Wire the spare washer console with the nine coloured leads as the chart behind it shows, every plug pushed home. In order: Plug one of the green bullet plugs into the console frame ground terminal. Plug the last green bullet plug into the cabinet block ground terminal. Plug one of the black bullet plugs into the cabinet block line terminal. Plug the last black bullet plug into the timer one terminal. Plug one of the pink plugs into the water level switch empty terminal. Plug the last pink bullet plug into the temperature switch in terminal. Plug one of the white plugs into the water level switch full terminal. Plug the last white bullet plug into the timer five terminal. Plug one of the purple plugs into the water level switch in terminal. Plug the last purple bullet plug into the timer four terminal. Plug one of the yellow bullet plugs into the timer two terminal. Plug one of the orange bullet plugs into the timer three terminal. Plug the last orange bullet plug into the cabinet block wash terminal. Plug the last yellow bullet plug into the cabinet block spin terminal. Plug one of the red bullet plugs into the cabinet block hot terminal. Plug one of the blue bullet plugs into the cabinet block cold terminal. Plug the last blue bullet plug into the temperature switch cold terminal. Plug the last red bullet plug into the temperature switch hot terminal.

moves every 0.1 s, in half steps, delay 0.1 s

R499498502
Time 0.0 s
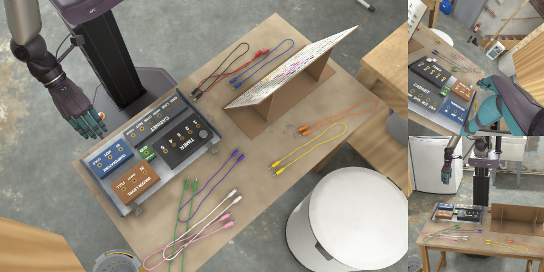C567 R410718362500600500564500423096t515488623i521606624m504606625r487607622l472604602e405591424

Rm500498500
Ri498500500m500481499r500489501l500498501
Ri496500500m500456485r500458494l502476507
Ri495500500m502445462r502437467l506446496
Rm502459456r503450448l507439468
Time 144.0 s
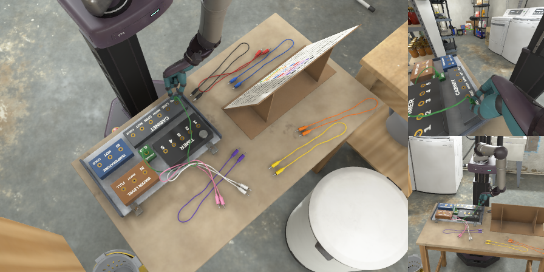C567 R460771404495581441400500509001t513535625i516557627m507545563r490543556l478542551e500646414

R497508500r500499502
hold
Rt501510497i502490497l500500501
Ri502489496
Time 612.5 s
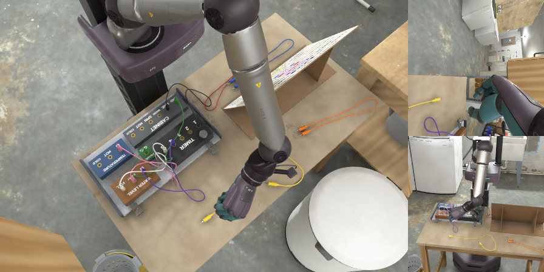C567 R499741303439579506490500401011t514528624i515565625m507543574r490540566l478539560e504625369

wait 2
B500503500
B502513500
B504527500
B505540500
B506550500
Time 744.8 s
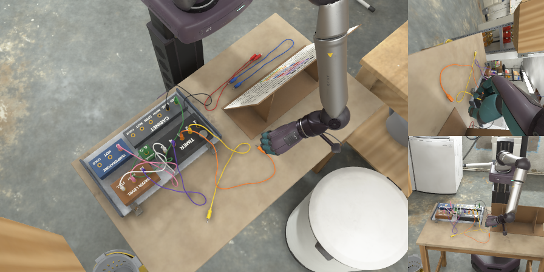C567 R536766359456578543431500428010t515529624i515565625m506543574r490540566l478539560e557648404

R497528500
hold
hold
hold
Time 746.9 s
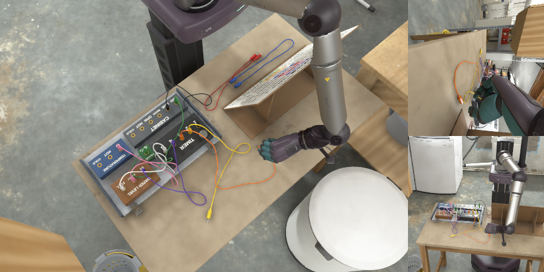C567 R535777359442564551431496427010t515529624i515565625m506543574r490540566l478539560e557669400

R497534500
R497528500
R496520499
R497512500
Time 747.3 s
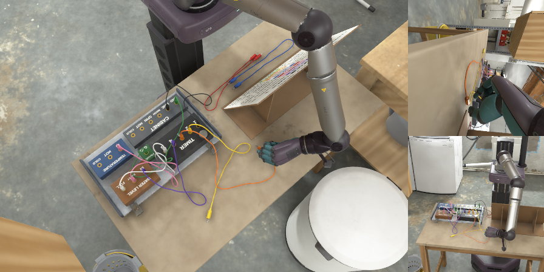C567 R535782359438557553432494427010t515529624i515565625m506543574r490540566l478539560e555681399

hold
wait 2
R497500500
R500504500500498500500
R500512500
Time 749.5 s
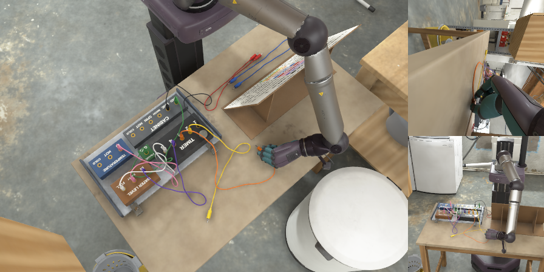C567 R535786359436557552433493426000t513537625i515561627m506543574r490540566l478539560e554687399

Rt503509497i502486495m500500497r500500497l501500498
Rt503510497
Rt503510497i503484495m500500497r500500497l501501497
Rm500500497r500500497l501500497
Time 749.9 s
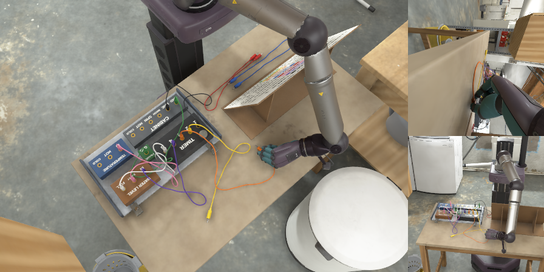C567 R535786358436557552433493426000t513538624i515560627m506543572r490540564l479539558e554687399

R497510505502500497500m500500497
Rm500500497r500500497l500500498
hold
Rt503511497i503482495m500500497r500500497l500500498
Rt503515495i504478492m500500497l500501498
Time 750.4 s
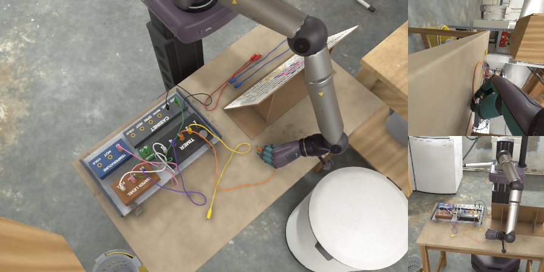C567 R535786358436557552433493426000t513538624i515560627m506544568r491540560l479540554e554687399

R497506505t503516494i504477491m500500497r499501498
R498488503t503516494m500501497l500501499
R499466502r500501499l500501499
R498438499
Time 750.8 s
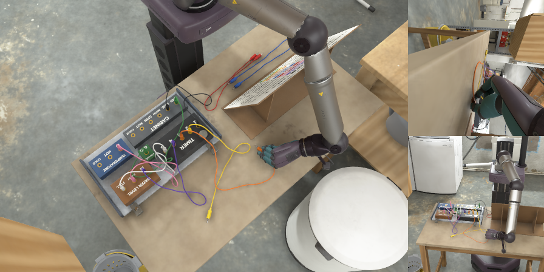C567 R535786359437557553433494426000t513538624i515559627m506544564r490541558l479541552e554687399

R497416498t503513496i503484495r500501499l500501499
R494398498t503509498i502489497
R489386495500500497500r499502499
R478384487500500493500t502512496i501488496
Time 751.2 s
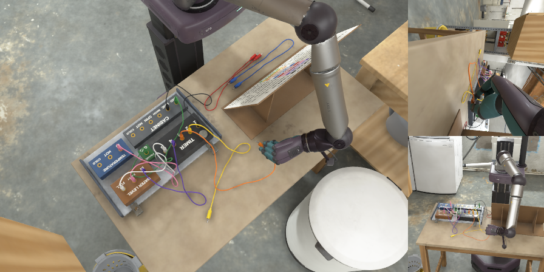C567 R535774358437557553433494426000t513537625i516558627m506545563r490542557l478542551e557674400

R460392477500498486500t502514496i502487496
R435418464501498474500t502516495i502485495e462372481
R412444455501496464500t503517494i503483494
R392468451498494457500t502515495i502484495
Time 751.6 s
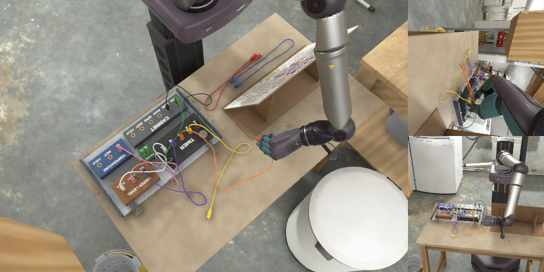C567 R530757355441562552433500426000t513537625i516558627m506545563r490543556l478542551e555652400

R380482452496494453500t502513496i502486496
R369488457493492454500t503514495i503484494
R363492465491492454500t503516495i503482494
R360494477489492456500t504518494i503481493
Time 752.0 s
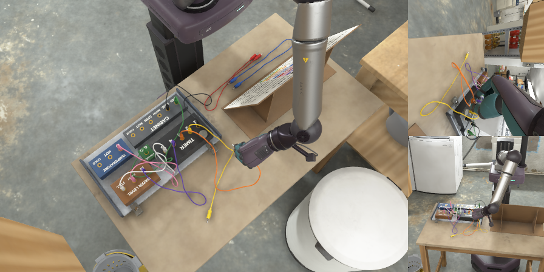C567 R511753346458576550438515423000t513537625i516558627m506545563r490543556l478542551e543635393

R357494488488492458500t504519493i503481493
R355494501487490459500
R358494515486490461500
R360494529485490462500i501480492
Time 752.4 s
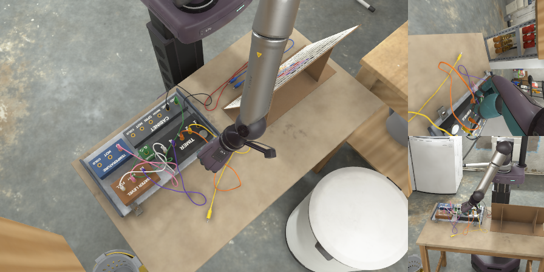C567 R488753343476587544447526419000t513538625i518558627m506545563r490543556l478542551e526623386

R364494544482492463500
R368494559480492462500
R375494574480492462500
R389494586479492461500e304468501
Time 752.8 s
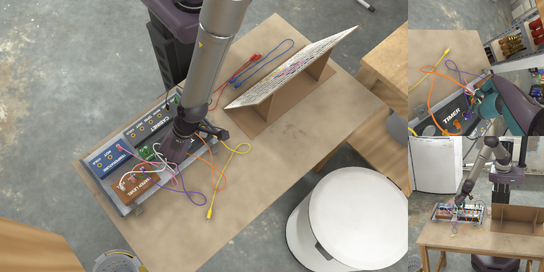C567 R466752349493594535457529414000t512537625i516558627m506545563r490543556l478542551e503615380

R402494595474494460500e303480516
R422496601473496459500e315494527
R438496603472498460500
R456498601472500460500
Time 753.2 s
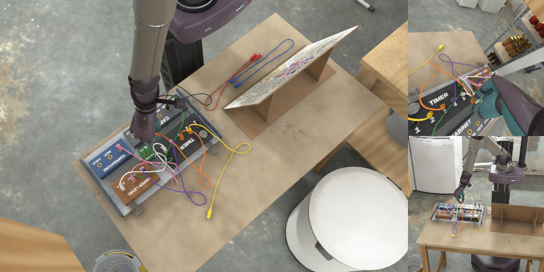C567 R449752363514597522467525409000t512537625i516558627m506545563r490543556l478542551e471610382

R468498597469502461500
R480498588466504464500
R490500581465504466500
R499502570464506468500
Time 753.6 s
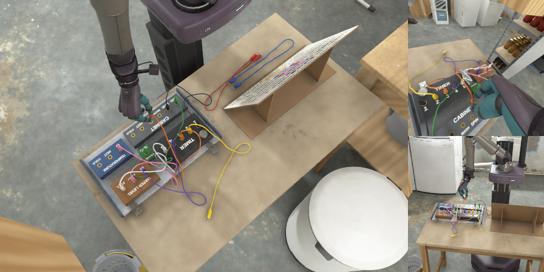C567 R443751378535594505471516406000t512537625i516558627m506545563r490543556l478542551e445615388

R504508561465508470500
R506526551467508474500
R507546539474506482500
R506566526484504489500t506516494i503483494
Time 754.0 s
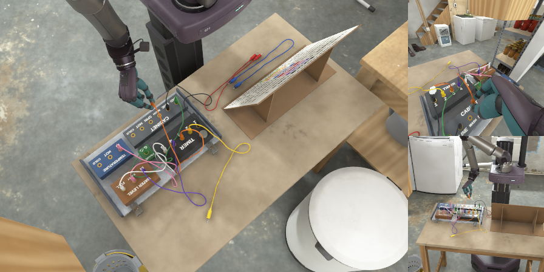C567 R444752388550585485469502405000t513537625i516558627m506545563r490543556l478542551e425627394

R505574513t505512496i502488496
R504570505497502498500t504510497i501490497
R503556502t503512497
R502534501t502512497m500500501r500500501
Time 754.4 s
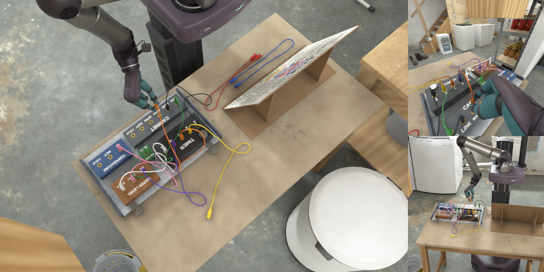C567 R444764391554581478468496405000t515537625i516558627m506545563r490543556l478542551e414645397

R502516501i502489497l500500501
hold
Rt501511496
hold
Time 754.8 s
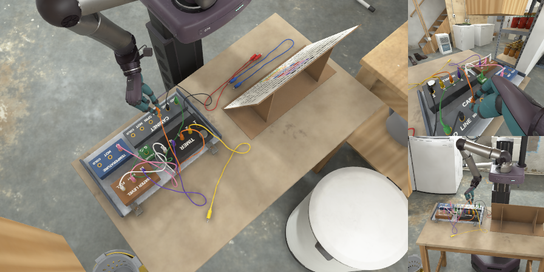C567 R444768391554581478467496406000t515537625i516559627m506545564r490543557l478542552e412650397

hold
hold
hold
R504500501
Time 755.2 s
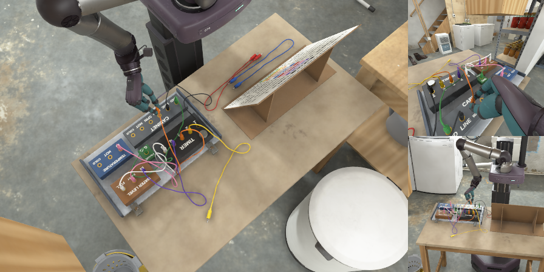C567 R444768391554581478467496406000t515538625i516559627m506545564r490543557l478542552e412650397

Rt501510497i502487496l501499500
hold
hold
hold
R503506500501500506500t500509497i501489496
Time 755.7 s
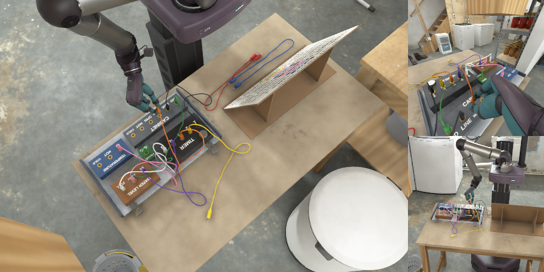C567 R445768391554581478467496406000t515537625i516558627m506545564r490543557l478541552e412650396

R501512498500502510500i501490497m500500501
R501514498501502508500t500508498m500500502r500499501l500500501
R500510500501502506500i501492498r500499502
R502506501t501508498m500499502l501500502
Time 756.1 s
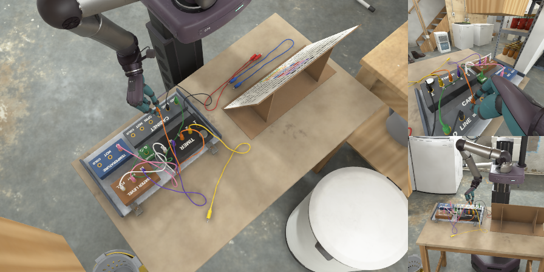C567 R445770391551583478467495406000t514537625i516558627m506545565r490542558l478541552e412651396

R502504501
Rm500500502r500500501l501499501
hold
hold
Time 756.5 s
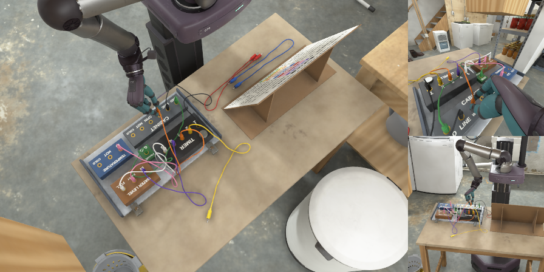C567 R445771391550584478466495406000t513537625i515559627m506544567r490542560l479540554e412651396

R502502501
R502504501
hold
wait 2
R501504498t501510497i502490497m500500499
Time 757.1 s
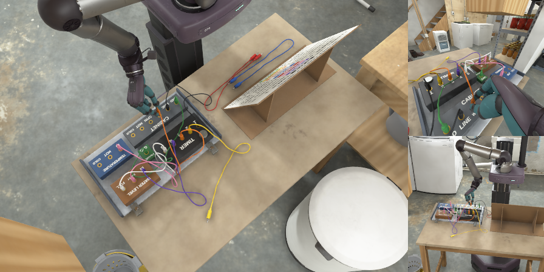C567 R445771391550584478466495406000t514537625i516559627m506544568r490542560l479540554e412652396

Rt501511497i502489497r500500499l500501499
R500504497i502488497m500500498r500500498
R501502498m500500497r500501498l500501498
R503502502i502487496r500501498
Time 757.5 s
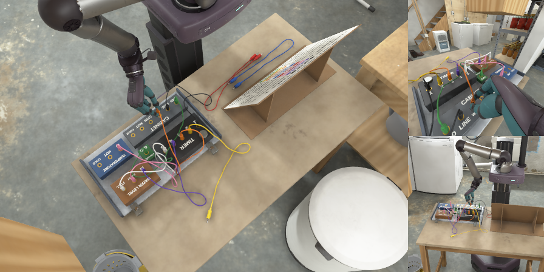C567 R444771391550584478466495406000t514537625i516559627m506544566r490542559l478541553e412652396

R504502505
hold
hold
hold
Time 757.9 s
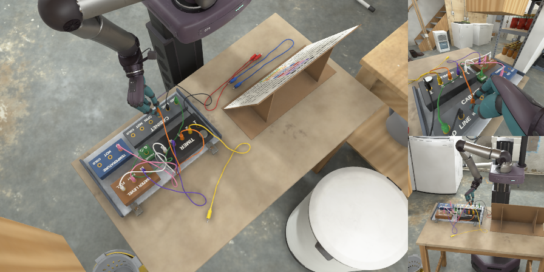C567 R445772391550584478466495406000t514537625i517558627m506544564r490542557l478541552e412652396

R501502498
hold
hold
Rt501512496i501489496m500500499r500500499l500500499
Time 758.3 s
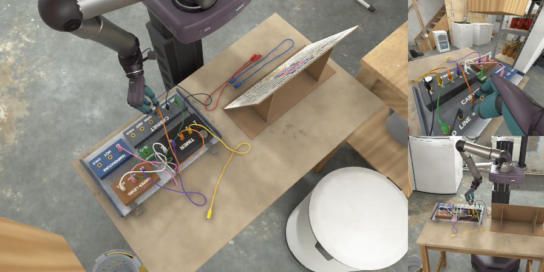C567 R445772391550584478466495406000t514537625i517558627m506544564r490542557l478541552e412652396

hold
hold
hold
R503502500t502514496i502487496
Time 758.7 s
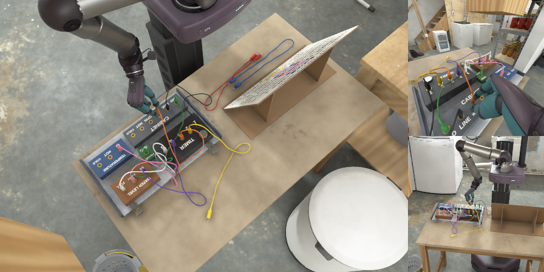C567 R445772391550584478466495406000t514537625i516558627m507544564r490542557l478541551e412652396

R504502501t502519493i503481493
R503504500t502520493
R501504498t502519493i503480493
R498504499m500501499r500501499l500501500
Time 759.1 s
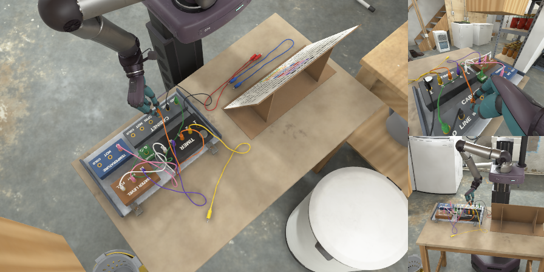C567 R445772391550584478466495406000t514538625i517558627m507544564r490542556l478541551e412652396

R499504502
R500504503
R503504502
hold
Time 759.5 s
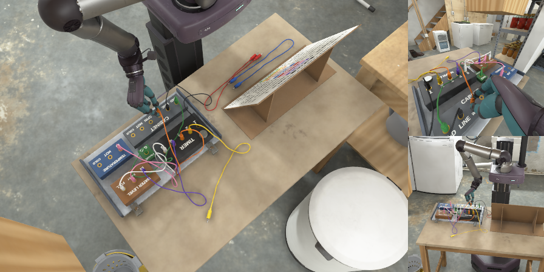C567 R444772391550584478466495406000t513539624i519558627m506545563r490543556l478542551e412653396

R504502498t504518493
hold
hold
hold
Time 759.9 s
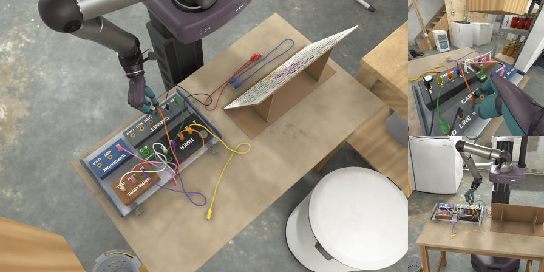C567 R445772391550584478466495406000t513539624i519558627m506545563r490543556l478542551e412653396

R501502498t505518494i500479492
R500504500
hold
R502506501t505519493i503480493
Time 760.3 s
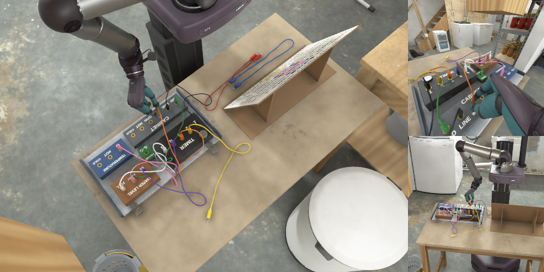C567 R444772391550584478466495406000t514538625i515558627m507545563r490543556l478542551e412653396

hold
hold
hold
hold
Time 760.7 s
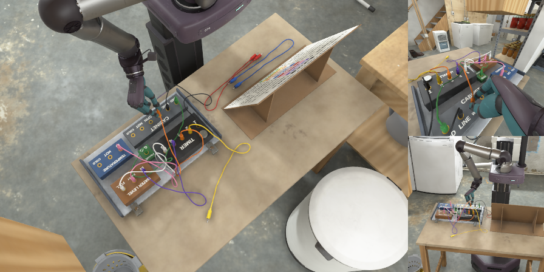C567 R444773391550584478466495406000t516538625i515559627m507545563r490543556l478542551e412654396

R502506504t502522491i504477491
R502508504t503528487i506470486
R504510505t502529487i505469486
R503512502t503528487i502469485
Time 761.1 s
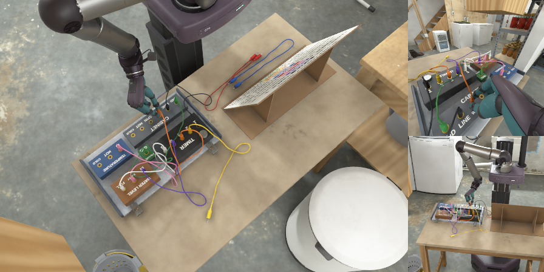C567 R444773391550584478466495406000t515539624i519558627m507545563r490543556l478542551e412654396

R502514504i504469485
R502514504
R504514505
R505512503
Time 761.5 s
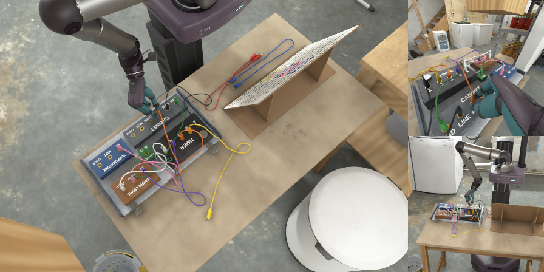C567 R444774391550584477466495406000t515539624i516559627m507545563r490543556l478542551e411655396

hold
hold
R503502502
R502498501t502521491i504475490
Rt501507498i501491498
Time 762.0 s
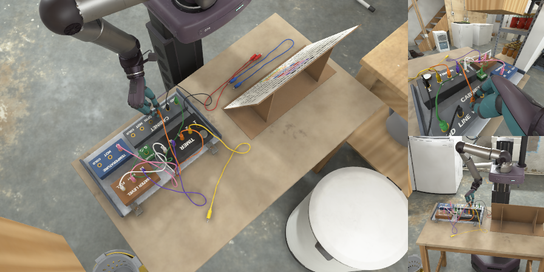C567 R444774391550584477466495406000t515539624i516559627m507545563r490543556l478542551e411656396

Rt501499500i501501500
Rt501497500i501503500
Rt500495500i500504499
Rt500489500i499507498m500498504r500498504l501498503
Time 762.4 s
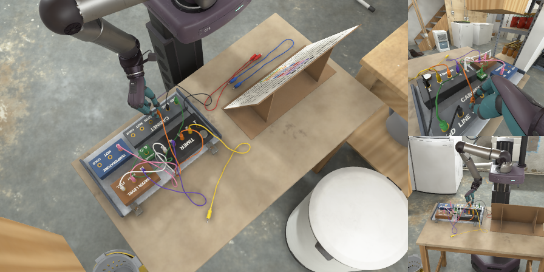C567 R444774392550584478466495406002t515537624i516562627m507545563r490543556l478542551e411655396

Rt500492500i499506498m500499504r500499503l500499503
Ri499502499m500500506r500498507l500499504
Ri500498500m500500503r500500504
Ri500497500m500498505r500500504l501498504
